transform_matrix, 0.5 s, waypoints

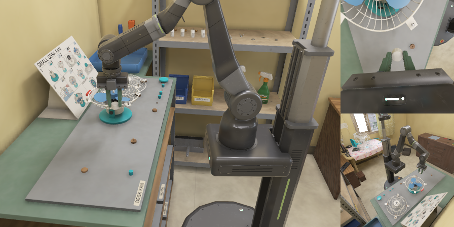R 543 -36 1019, 0 1 -100, -100 -2 0, 28. Base. Camera 338 989 1578, -1 -86 -51, -100 0 1
matrix: 0.016 -1.000 0.001 0.543 -1.000 -0.016 0.006 -0.036 -0.006 -0.002 -1.000 1.019; gripper: 0.028
base: 0.000 0.000 0.000

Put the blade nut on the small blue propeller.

matrix: 0.802 -0.598 -0.006 0.570 -0.598 -0.802 0.009 -0.168 -0.010 -0.003 -1.000 1.032; gripper: 0.001
base: 0.000 0.001 0.000
